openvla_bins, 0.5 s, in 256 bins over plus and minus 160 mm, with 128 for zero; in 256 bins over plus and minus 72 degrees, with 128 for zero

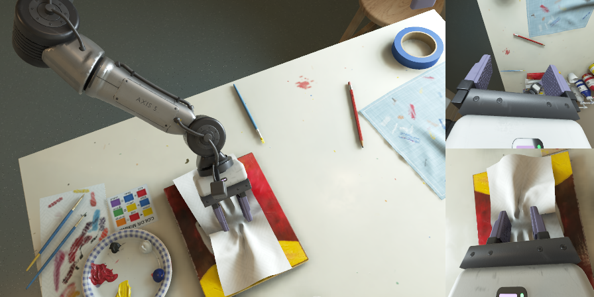R 23 134 829, 34 92 20, -92 37 -13, 38. L 329 -292 750, 3 52 85, 18 83 -52, 94. Camera 831, -7 -48 -88

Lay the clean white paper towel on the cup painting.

128 127 126 128 128 128 167 128 128 128 128 128 128 255
